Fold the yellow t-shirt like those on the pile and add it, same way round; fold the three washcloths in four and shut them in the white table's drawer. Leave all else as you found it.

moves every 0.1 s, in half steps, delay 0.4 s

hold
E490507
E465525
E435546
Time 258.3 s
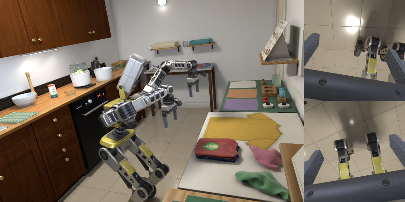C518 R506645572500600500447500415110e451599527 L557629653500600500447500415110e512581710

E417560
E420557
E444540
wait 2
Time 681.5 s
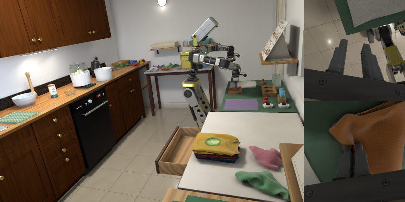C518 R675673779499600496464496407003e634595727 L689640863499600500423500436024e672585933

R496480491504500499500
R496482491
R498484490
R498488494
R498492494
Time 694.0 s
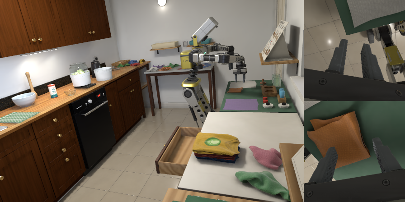C518 R683654775500600500582500443059e634585724 L689640863499600500423500436024e672586933

R499500496500486500500
hold
hold
R497514499501504502500
R496528500500508504500
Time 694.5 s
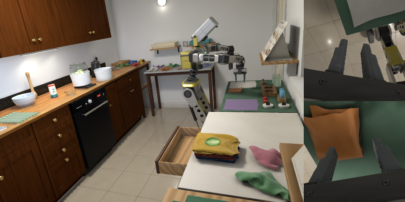C518 R683654773500600501593500463059e632585723 L689640863499600500423500436024e672586933

R494542500500512504500
R494550500502514506500
R492556501502512506500e503524507
R496556500
R498546501500502500500
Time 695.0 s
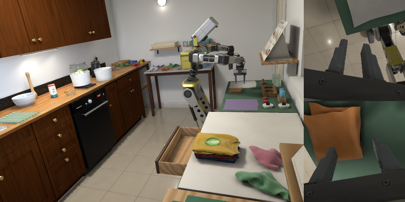C518 R682656773499600501593501463059e632586723 L689640863499600500423500436024e672586933

R500534500500502500500
R500516500
hold
R500500500
hold
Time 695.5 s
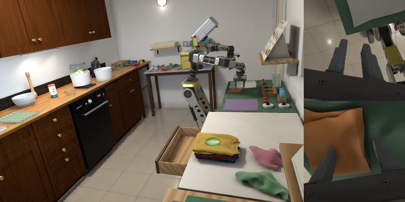C518 R681671773495600502589505455059e633593725 L689640863499600500423500436024e672586933

hold
R500504500
R500508500
R498510501
R498508501
R500508500
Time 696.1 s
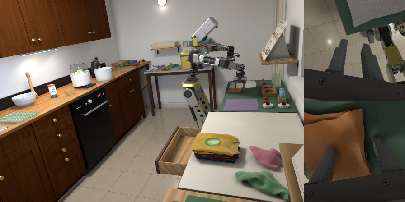C518 R681673773495600502589505455059e633595726 L689640863499600500423500436024e672586933

R500510500
hold
hold
hold
R500510500501500502496
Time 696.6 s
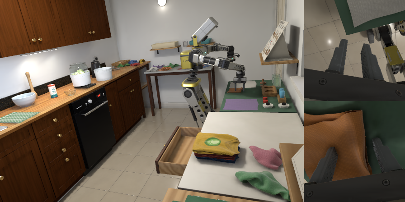C518 R680675773496600502589505455059e633596726 L689640863499600500423500436024e672586933

R498508501
R495508504501500504495
R493506505
R491508504501498504496
R489508504
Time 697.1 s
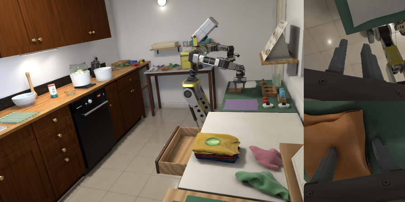C518 R681675773497600501589504455057e633596726 L689640863500600500423500436024e672586933

R489508504502500506495
R488508507
R487508505502500506495
R485508506
R487508505502498506494
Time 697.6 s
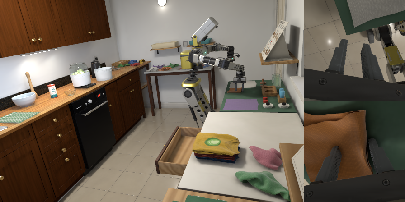C518 R680675773496600502589504455047e633596726 L689640863499600500423500436024e672586933

R485510506503498507500
R487508505503500507495
R485510506504500509500
R485510506504500509494
R483510507504500509500
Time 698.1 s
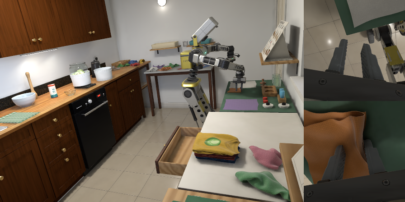C518 R679675774494600503589506455032e633596726 L689640863499600500423500436024e672586933

R483510507504498511495
R483510507
R484510509503500507494
R482510509
R485510506502500506493
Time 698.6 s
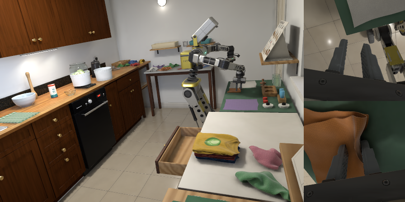C518 R678674775491599505588510454023e633596726 L689640863499600500423500436024e672586933

R483510507502498506493
R485510506
hold
R489508504
hold
